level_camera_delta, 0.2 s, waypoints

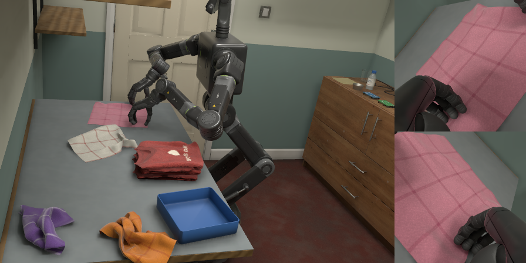R -200 764 2015, -1 100 0, -89 -1 -46, 37, tips 15 21 124, 21 73 125, 4 73 126, -13 73 122, -28 75 110. L -162 765 1784, 0 100 1, 98 1 -22, 37, tips 15 -21 124, 21 -73 126, 4 -73 126, -13 -73 121, -28 -75 109. Base. Camera 784, 5 40 92, 99 -13 0

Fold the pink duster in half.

R500504500500500500501t500500500i500500500m500500500r500500500l500500500 L500504500500500500501t500501501i500500500m500500500r500500500l500501500 B500500500
